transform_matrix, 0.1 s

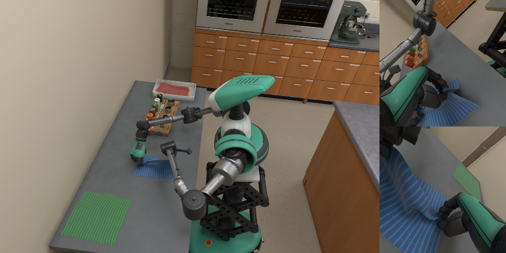R 531 54 15, 5 1 -100, 0 100 1, 2, tips 16 36 123, 24 53 125, 7 52 124, -10 43 56, -22 42 51. L 355 67 82, 4 0 -100, -1 100 0, 0, tips 14 -42 122, 24 -55 125, 6 -55 124, -10 -43 56, -22 -42 51. Base. Camera 223 1144 1190, 4 -78 -62, -99 -10 7
right matrix: -0.999 0.002 0.046 0.531 0.002 1.000 0.006 0.054 -0.046 0.006 -0.999 0.015; gripper: 0.002; thumb: 0.016 0.036 0.123; index: 0.024 0.053 0.125; middle: 0.007 0.052 0.124; ring: -0.010 0.043 0.056; little: -0.022 0.042 0.051
left matrix: -0.999 -0.005 0.044 0.355 -0.005 1.000 0.003 0.067 -0.044 0.003 -0.999 0.082; gripper: 0.000; thumb: 0.014 -0.042 0.122; index: 0.024 -0.055 0.125; middle: 0.006 -0.055 0.124; ring: -0.010 -0.043 0.056; little: -0.022 -0.042 0.051
base: 0.000 0.000 0.000

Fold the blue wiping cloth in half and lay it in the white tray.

right matrix: -0.999 0.002 0.049 0.531 0.002 1.000 0.001 0.054 -0.049 0.002 -0.999 0.026; gripper: 0.000; thumb: 0.017 0.049 0.119; index: 0.022 0.046 0.122; middle: 0.006 0.045 0.121; little: -0.021 0.042 0.051
left matrix: -0.999 -0.005 0.044 0.355 -0.005 1.000 0.003 0.066 -0.044 0.003 -0.999 0.086; thumb: 0.017 -0.054 0.118; index: 0.023 -0.048 0.123; middle: 0.006 -0.049 0.121; ring: -0.010 -0.042 0.056; little: -0.021 -0.042 0.052
